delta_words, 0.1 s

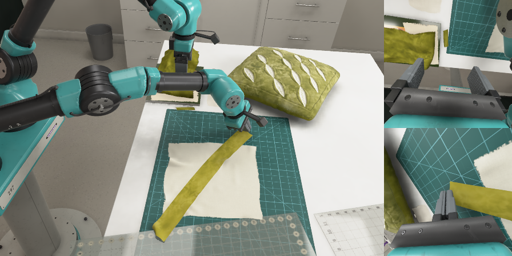R 206 767 880, 43 88 22, -42 41 -81, 1. L -10 597 1002, 0 100 0, -14 0 -99, 94. Camera 798, 2 66 75, 100 -3 0

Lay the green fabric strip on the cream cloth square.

R right 10 up 1 away 1 tipaway 2 cw 2 tipright 3 close 1 L right 0
